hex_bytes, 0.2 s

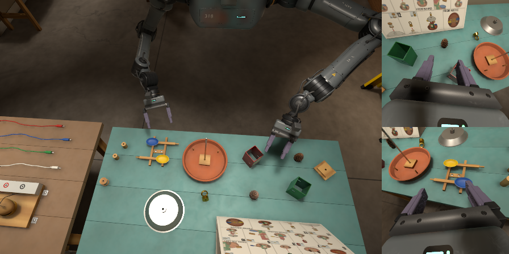R -171 906 516, 21 57 -79, -97 0 -26, 94. L 311 835 335, -36 65 -67, -88 0 48, 55. Base. Camera 995, -2 88 48, 100 3 0

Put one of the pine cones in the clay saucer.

8008008008008008000008EC7E6A197D07A68276B3800800800
